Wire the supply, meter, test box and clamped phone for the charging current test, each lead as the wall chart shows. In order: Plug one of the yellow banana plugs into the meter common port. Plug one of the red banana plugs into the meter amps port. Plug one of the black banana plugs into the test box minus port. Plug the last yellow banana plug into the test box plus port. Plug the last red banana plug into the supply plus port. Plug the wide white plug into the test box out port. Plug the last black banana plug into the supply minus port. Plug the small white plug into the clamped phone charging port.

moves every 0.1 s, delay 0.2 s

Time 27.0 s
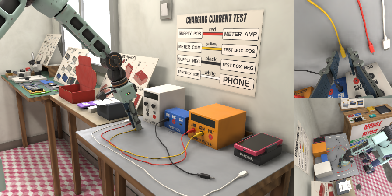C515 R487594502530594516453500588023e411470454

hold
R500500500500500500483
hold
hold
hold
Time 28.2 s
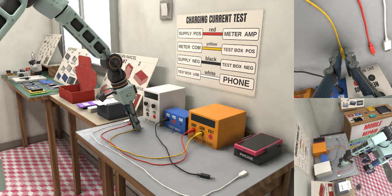C515 R487595502530594516453500588010e411470455

R520469499499497500500
R530475493499496500500
R539483487500496500500
R541494484501495500500
R539500485501495500500
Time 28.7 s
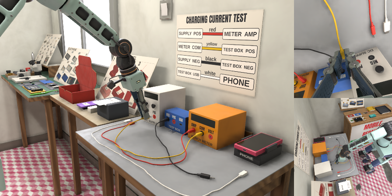C515 R497582501529594517448501585010e414467450

R532508489500496500500
R522511495500496499500
R513512499500497499500
R506508501
R502505502
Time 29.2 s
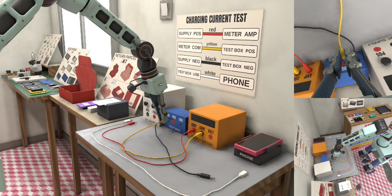C515 R514584495527594520441500581010e429470446

hold
R500500500
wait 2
R503501501
R506501501
R506501501
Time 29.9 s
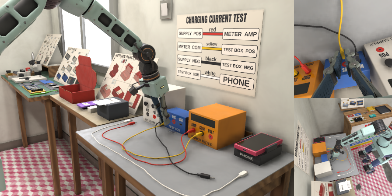C515 R515586495527594520441500581010e431472447

R505501502
R504500503
R504500503
R505500504
R508500507501500499500
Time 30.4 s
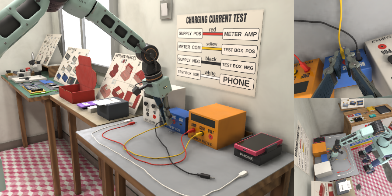C515 R518587496527594520441500581010e433474447

R512500509
R514501511502500497500
R509501508
R507501506502500498500
R502501502
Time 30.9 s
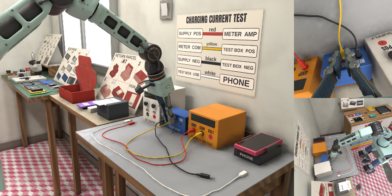C515 R520586498527594520441500581010e435477448

R499500499500500500500
R498500499
hold
R498500499
hold
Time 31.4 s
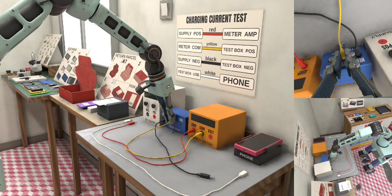C515 R521587498528594520441500581010e434476448

R498500499500500501513
hold
hold
hold
R500499499
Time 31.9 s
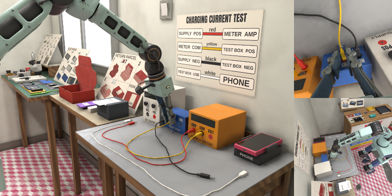C515 R520587498527594520441500581021e434476448

R497493498
R492487497e489490499
R480484502500499500500
R468485509
R461491516500499500500
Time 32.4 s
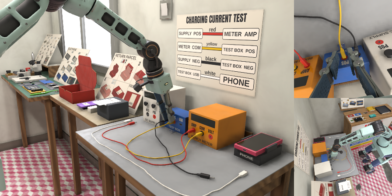C515 R518583497527594520441500581023e432474448

R457498520500498500500
R456501522500497500500
R456502522
R459506521499498500500
R462509519499497501500
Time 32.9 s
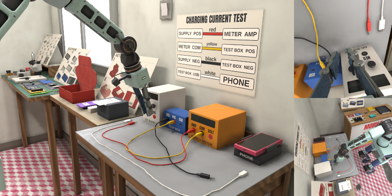C515 R496580507527594522438500578023e418467449

R470511515500497501500
R477510512
R484508508500498500500
R490505505
R495503502
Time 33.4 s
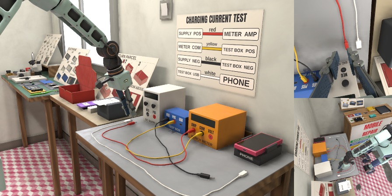C515 R479584516526594522435500576023e409467452

hold
hold
hold
R503505503500501500500
R505511506500502500500
R505517506500503500500
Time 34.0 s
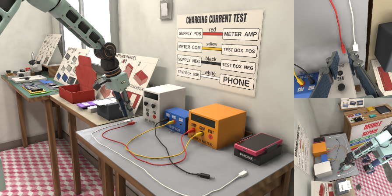C515 R477586516525594522434500575023e408467453

R504519505501503500500
R503516503501502500500
R502511501
R500505500500501500500
hold
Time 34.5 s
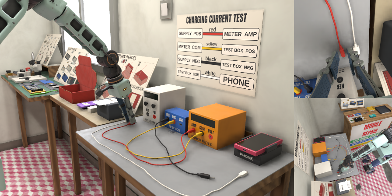C515 R480594519526594521438500578023e410473458

hold
R500500500500500500483
R500500500
hold
hold
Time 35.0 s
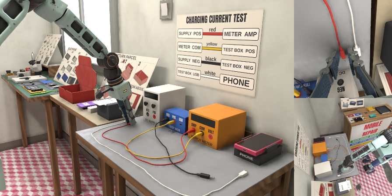C515 R480595519526594521438500579021e410474459

hold
hold
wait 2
R505492500
R511484500
R521479492500499500500e508493491
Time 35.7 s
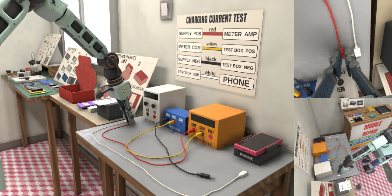C515 R480595519526594521438500579010e410474459

R528482482e514492488
R529488478501498500500e518492486
R525494480e518495489
R518499489500499500500
R512500497
